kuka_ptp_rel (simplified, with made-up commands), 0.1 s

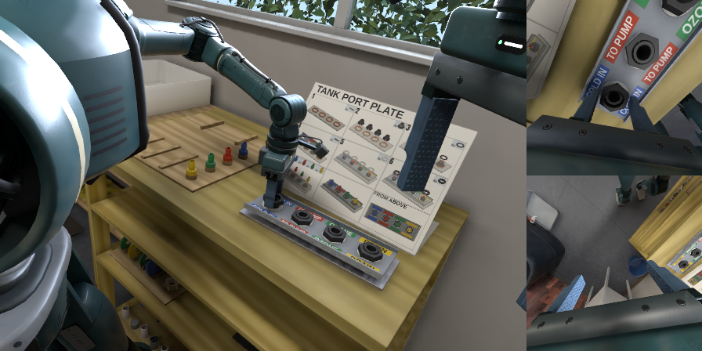R joints -18 132 35 107 -49 89 -144, 383 -290 1226, 0 0 -100, 0 100 0, 110. L joints 85 54 -104 108 82 -74 -156, 428 242 912, 0 0 -100, -51 -86 0, 52. Torso joints 452. Base. Camera 198 -449 1341, 24 85 -46, 97 -20 13

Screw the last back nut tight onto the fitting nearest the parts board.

L: GRIP(56.1)
